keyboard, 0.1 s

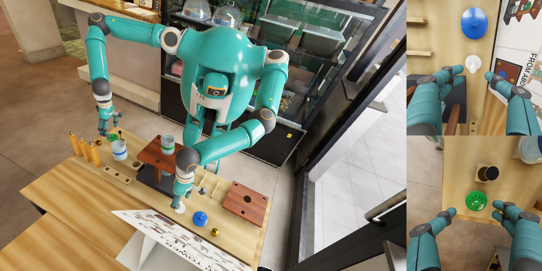R -363 679 721, 1 100 0, -19 1 -98, 66, tips 0 -42 146, 12 41 147, -12 41 147. L 19 660 361, 0 100 0, -44 0 -90, 38, tips 0 28 146, 12 -27 146, -12 -27 147. Base. Camera 751, 10 67 74, 99 -15 0

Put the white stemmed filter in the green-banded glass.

R> f3
